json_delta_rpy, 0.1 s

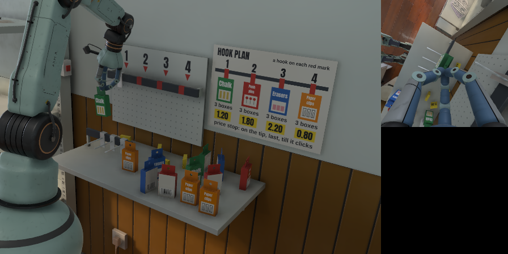R 422 180 279, -1 30 -95, 100 -2 -1, 0, tips 0 -8 147, 5 5 146, -6 5 146. Base. Camera -575 -799 626, 81 48 -34, 53 -85 6

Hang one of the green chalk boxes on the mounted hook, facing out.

{"arm": {"position": {"x": 8.5, "y": 9.3, "z": 4.1}, "rotation": {"roll": 0.1, "pitch": -0.1, "yaw": 0.2}}}
